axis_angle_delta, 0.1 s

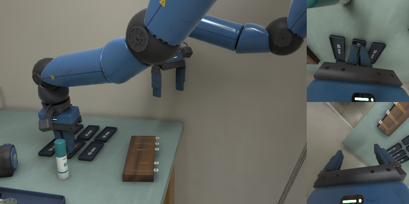R 545 -30 140, 0 0 -100, 0 100 0, 94. L 617 298 25, 11 -17 -98, 83 56 0, 12. Camera -86 625 401, 69 -65 -32, -68 -73 0

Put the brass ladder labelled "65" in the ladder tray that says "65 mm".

right position: 0.0 0.0 0.0
left position: 0.0 0.0 1.5
